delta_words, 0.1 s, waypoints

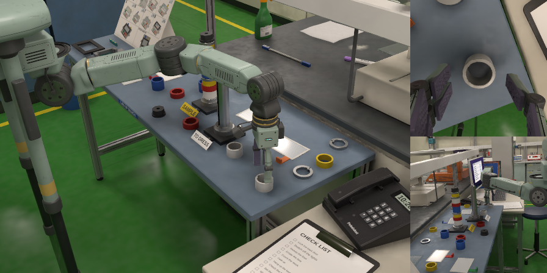R 117 780 1057, 0 100 0, 10 0 -99, 72. Base. Camera 843, -3 53 84, 100 6 0

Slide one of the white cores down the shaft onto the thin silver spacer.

R down 26 tipaway 0 B500500500
